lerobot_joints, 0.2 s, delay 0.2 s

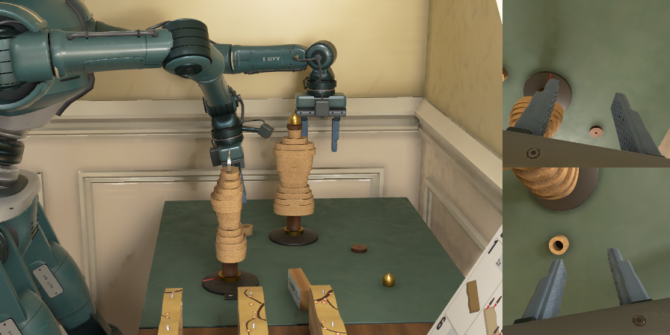R joints 93 -8 -122 77 89 -59 88, 455 87 107, 20 0 -98, -1 -100 0, 44. L joints 74 13 -55 36 -124 95 105, 639 211 181, 0 0 -100, 100 -3 0, 55. Torso joints 435. Base. Camera 416 -1600 644, 4 96 -27, 100 -4 0
{"right_j1.pos": 93.5, "right_j2.pos": -8.3, "right_j3.pos": -121.5, "right_j4.pos": 77.0, "right_j5.pos": 88.7, "right_j6.pos": -58.9, "right_j7.pos": 88.2, "right_grip.pos": 40, "left_j1.pos": 74.1, "left_j2.pos": 12.7, "left_j3.pos": -54.9, "left_j4.pos": 35.7, "left_j5.pos": -124.4, "left_j6.pos": 94.5, "left_j7.pos": 105.1, "left_grip.pos": 50, "t1.pos": 435.1, "forward.pos": 0.0, "left.pos": 0.0, "turn_left.pos": 0.0}

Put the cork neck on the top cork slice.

{"right_j1.pos": 80.2, "right_j2.pos": -12.7, "right_j3.pos": -119.2, "right_j4.pos": 63.7, "right_j5.pos": 78.1, "right_j6.pos": -54.0, "right_j7.pos": 64.2, "right_grip.pos": 40, "left_j1.pos": 74.3, "left_j2.pos": 12.7, "left_j3.pos": -54.9, "left_j4.pos": 35.8, "left_j5.pos": -124.3, "left_j6.pos": 94.8, "left_j7.pos": 105.2, "left_grip.pos": 50, "t1.pos": 433.4, "forward.pos": 0.1, "left.pos": 0.0, "turn_left.pos": 0.0}
